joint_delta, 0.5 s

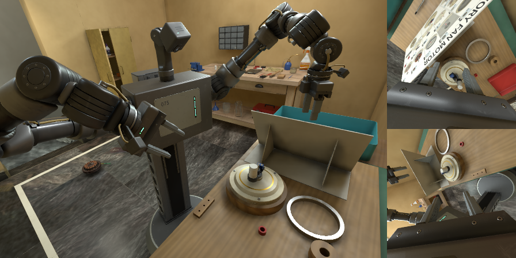R joints 117 58 -78 122 -59 42 4, 410 -179 375, 0 71 -71, 0 -71 -71, 56. L joints 147 31 -137 99 -72 45 15, 501 322 336, 1 -1 -100, 76 -65 1, 56. Torso joints 690. Base. Camera 787 -345 634, -75 46 -48, 56 83 -7

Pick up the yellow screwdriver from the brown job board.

R500498499498499500499500 L490601378364427455001500 B500500500
